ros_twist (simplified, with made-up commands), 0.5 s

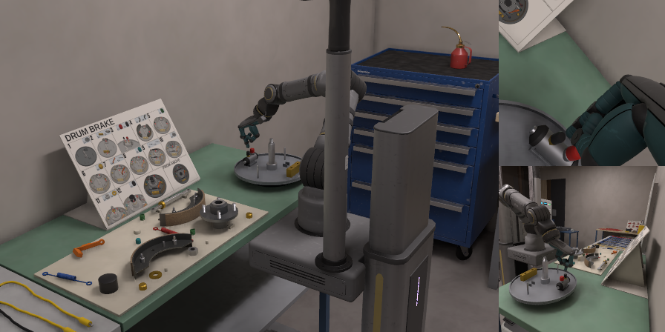R 497 -268 965, 0 0 -100, 100 6 0, 0, tips 18 37 68, 15 39 104, 5 36 63. Base. Camera -649 1283 1689, 55 -74 -38, -81 -58 -3

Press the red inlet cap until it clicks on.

twist: {linear: {x: 0.001, y: -0.002, z: 0.000}, angular: {x: 0.00, y: 0.00, z: 0.00}}
gripper: {position: 0.000}
thumb: {thumb_x: 0.000, thumb_y: 0.000, thumb_z: 0.000}
index: {index_x: 0.003, index_y: -0.002, index_z: 0.000}
middle: {middle_x: 0.000, middle_y: 0.000, middle_z: 0.000}
cmd_vel: {linear: {x: 0.000, y: 0.000}, angular: {z: 0.000}}
